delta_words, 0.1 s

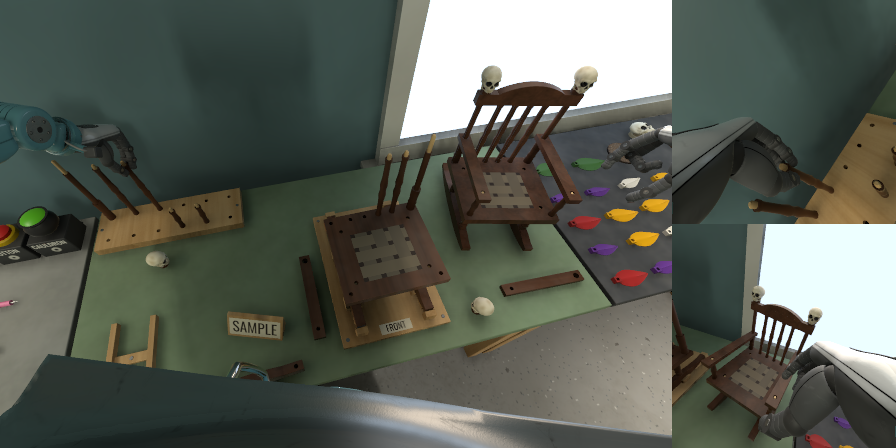R 497 411 364, -42 90 -4, -7 1 100, 39, tips 15 9 124, 15 84 125, 6 44 75. L -468 513 490, 0 100 -1, -2 -1 -100, 6, tips 15 -34 125, 25 -54 125, 7 -54 126. Base. Camera 1459, 0 84 55, 100 0 0

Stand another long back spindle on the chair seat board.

R open 1t500500500i500499500m500500500 L right 0 close 3t500498499i499500499m500501499 B500500500
